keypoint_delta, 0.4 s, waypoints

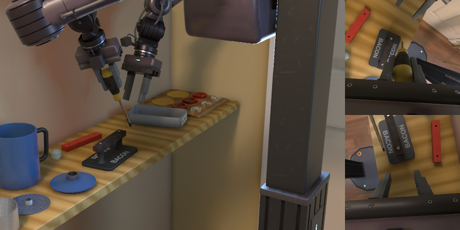R -109 509 1588, -23 89 -38, -80 5 60, 45. L -158 431 1459, 30 92 27, 95 -27 -14, 28. Base. Camera 1500, 0 33 94, 100 -1 0

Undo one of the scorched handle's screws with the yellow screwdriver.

R494539498482461454474460442 L499482501453522472507502473 B500500500
